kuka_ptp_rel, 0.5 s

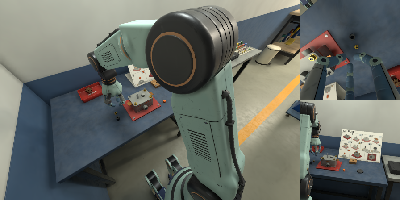R joints -14 14 94 -3 61 -16, 461 111 92, 0 1 -100, 86 50 0, 21, tips 0 -19 146, 16 9 146, -16 9 146. Torso joints 157. Camera 47 168 554, 55 -36 -76, -55 -84 0

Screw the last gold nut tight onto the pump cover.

PTP_REL {A1 -2.51, A2 4.71, A3 0.21, A4 -0.92, A5 -4.60, A6 -39.83}
GRIP(21.4)
